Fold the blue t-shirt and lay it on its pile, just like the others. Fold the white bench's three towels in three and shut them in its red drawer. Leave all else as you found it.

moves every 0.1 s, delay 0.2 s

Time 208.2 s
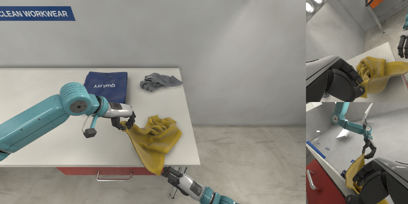C546 R514660301433558547452419533034t515523624i521571626m504571626e600603242 L473616332500600503414502449004t515461623i521443625m504442624e394580279 E500546

R491500506
R491501507
R491501507
R491500507
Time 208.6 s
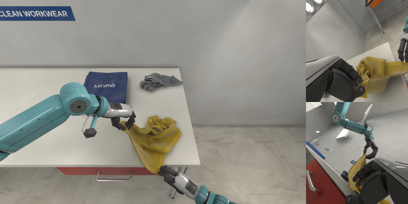C546 R509660303433557547453418533034t515523624i521571626m504571626e596605244 L473616332500600503414502449004t515461623i521443625m504442624e394580279 E500546

R492500506
R492500506
R493500506
R493500506
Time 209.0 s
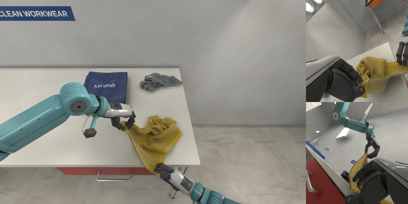C546 R506661306433558547453418533034t515523624i521571626m504571626e594606245 L473616332500600503414502449004t515461623i521443625m504442624e394580279 E500546

R494500505
R496500503
hold
hold
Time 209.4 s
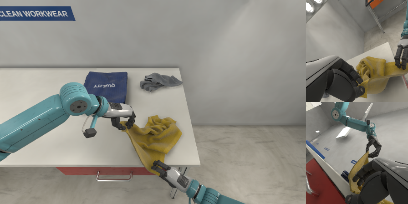C546 R503661308433558547453418533034t515523624i521571626m504571626e591607247 L473616332500600503414502449004t515461623i521443625m504442624e394580279 E500546

hold
Rt500503500i500498500m500499500
Rt501508499i500495499m500497499
Rt500505500i500495500m500495500
Rt500504499i500497499m500498499
Rt499500500i500499500m500499500
Rt500502500i500498500m500499500
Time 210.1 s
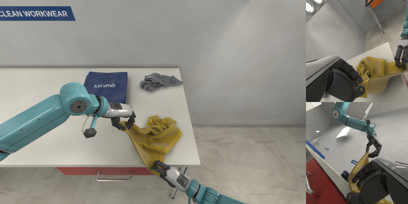C546 R503661308433558547453418533024t515529624i521567625m504568625e591607247 L473616332500600503414502449004t515461623i521443625m504442624e394580279 E500546

Rt501507498i500495499m500497499
Rt501513497i499491498m500495499
Rt501513496i499491497m500495498
Rm500496499
Rt500505498i500496499m500497499
Rt500503499m500498500
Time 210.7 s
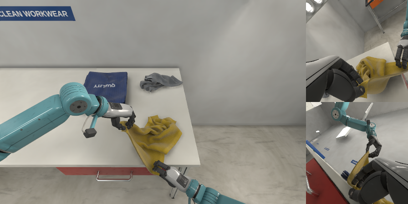C546 R503661308433558547453418533007t516539621i520559623m504563624e591607247 L473616332500600503414502449004t515461623i521443625m504442624e394580279 E500546

hold
Rt500504499i500496499m500498500
hold
Rt501505499i500495499
Rm500498500
hold
Rt500506498i500494498m500498500
hold
Rt500507498i500493498m500498500
hold
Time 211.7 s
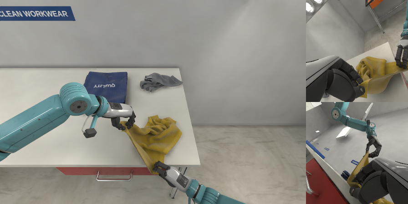C546 R503661308433558547453418533001t516542622i521558624m504558624e591607247 L473616332500600503414502449004t515461623i521443625m504442624e394580279 E500546

hold
R501497501t500507498m500498499 Lt501491497i499508497m500503499
R502494501499501499500 Lt501490497
R502492501498501498500t500508497i499492497
R502491501498501498500m501498499 L500499500m500503499
R502492502498501498500 Lt501490496i500509497
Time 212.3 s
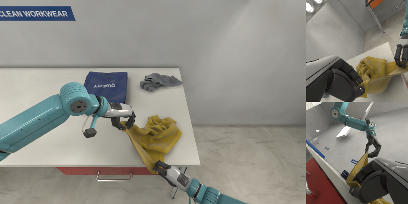C546 R504659308434559547452419534001t516542622i521558624m504558624e593606246 L473616332500600503414502449003t515461623i520443625m504442624e394580279 E500546

R502492502498501498500 L500499500m500504499
R502491502499501498500
R503491502499502498500 L500499500
R503491502498502497500 Lt501489496
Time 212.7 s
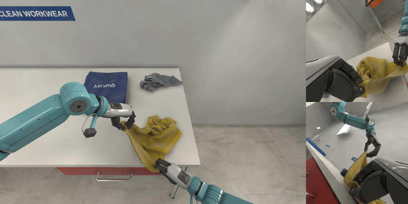C546 R505655309437563546450422537001t516542622i521558624m505558624e596605245 L473615332500600503414502449003t515461623i521444625m504443625e394580279 E500546

R503490502498501497500 L500499500
R503489502498501497500
R503490502497502497500 L500499500
R503489502497502497500
